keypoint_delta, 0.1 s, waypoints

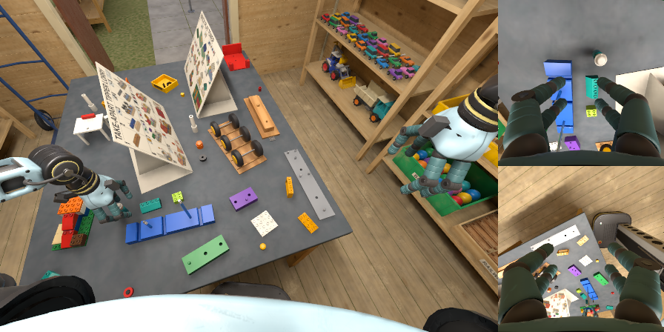R 310 335 218, -7 100 1, -12 0 -99, 76, tips 18 -46 131, 19 46 131, -19 46 131, -19 -46 131. L -370 565 238, 8 100 1, -28 1 96, 43, tips 18 30 131, 19 -29 131, -19 -30 131, -19 30 131. Base. Head 4 56. Camera 1467, 0 83 56, 100 0 0

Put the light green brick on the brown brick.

R500500500499500496500500505t500500500i500500500m500500500r500500500 L607510557491498506507500502t500500500i500500500m500499500r500500500 B500500500
